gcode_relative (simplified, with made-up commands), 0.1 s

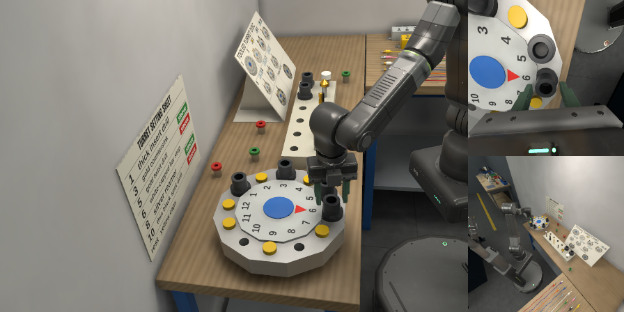R 517 145 127, 0 0 -100, -98 17 0, 53. Base. Camera 781 919 895, -5 -80 -60, -98 16 -13

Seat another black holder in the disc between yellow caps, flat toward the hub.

G91 G1 X-2.4 Y-13.6 Z10.1 A0.0 B-0.1 C-1.5 S53.0
